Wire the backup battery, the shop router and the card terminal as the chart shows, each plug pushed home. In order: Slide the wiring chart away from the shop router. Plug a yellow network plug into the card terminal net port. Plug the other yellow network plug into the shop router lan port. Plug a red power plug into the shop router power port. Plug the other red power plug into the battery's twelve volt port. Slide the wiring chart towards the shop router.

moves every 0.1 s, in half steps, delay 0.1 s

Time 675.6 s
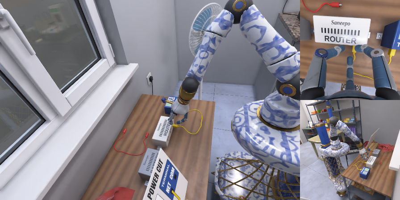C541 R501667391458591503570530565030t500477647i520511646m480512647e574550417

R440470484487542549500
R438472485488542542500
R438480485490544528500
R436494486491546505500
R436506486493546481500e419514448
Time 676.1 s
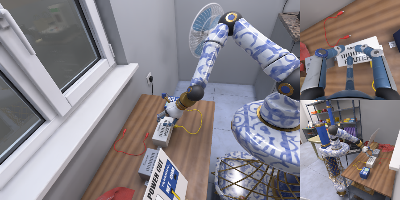C541 R486660388434574513573558535030t500477647i520511646m480511647e572565427

R436512486491546466500e414514434
R437514483490546460500e413528433
R436514481489544458500e412548431
R437518483489544456500
R443522487489540458500
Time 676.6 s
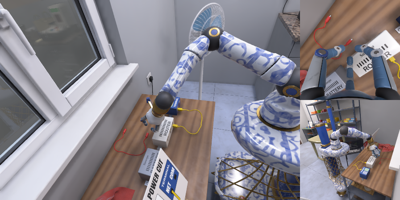C541 R470664384467590528593536495030t500477647i520511646m480511647e549572411

R453528488494534463500
R470536495499524469500
R484542499502514474500
R493534504502508483500
R497522504504502491500
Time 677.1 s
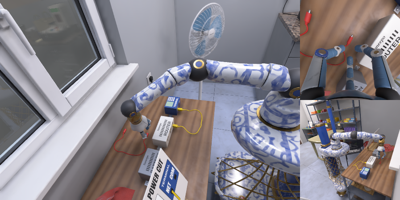C541 R460673381509596526595500467030t500477647i520511646m480511647e531596386

R500510504
R499506503502500499500
hold
hold
hold
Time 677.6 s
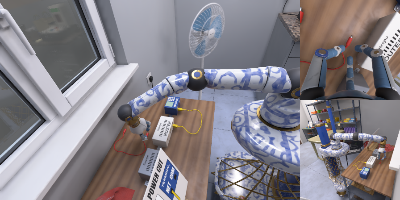C541 R460676382512595527594498467030t500477647i520511646m480511647e530598384

hold
hold
R502510504
R503520505
R505534509502498499500
R506542511502496499500
